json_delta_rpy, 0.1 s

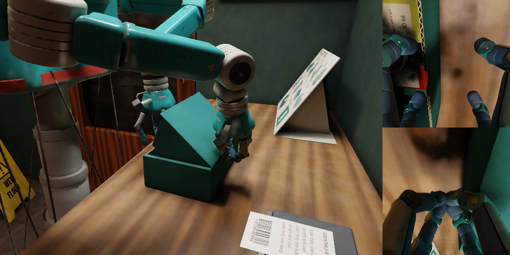R 566 -13 71, 4 29 -96, -71 68 17, 3, tips 0 -8 122, 7 0 122, 0 8 122, -7 0 124. L 368 8 73, 11 -1 -99, -70 -71 -7, 80, tips 0 47 123, 47 0 123, 0 -47 123, -47 0 123. Base. Camera 676 -546 340, -36 87 -35, 92 38 1

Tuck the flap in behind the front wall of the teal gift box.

{"right": {"position": {"x": -1.3, "y": -2.4, "z": 18.4}, "rotation": {"roll": -0.2, "pitch": 0.1, "yaw": 0.2}, "grip": 0.00}, "left": {"rotation": {"roll": 0.3, "pitch": -0.8, "yaw": 0.3}, "index": {"index_x": 0.3, "index_y": 0.0, "index_z": 1.2}}}
